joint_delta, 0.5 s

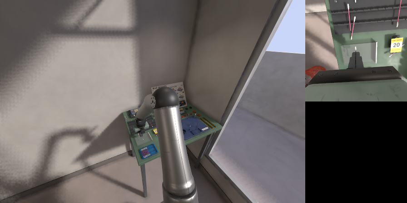R joints 15 35 14 108 -14 33 7, 559 -34 50, 11 0 -99, 1 -100 0, 1. Torso joints 536. Base. Camera 14 113 719, 77 -35 -53, -41 -91 0

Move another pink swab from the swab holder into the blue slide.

R545415504679504408466499 B500500500
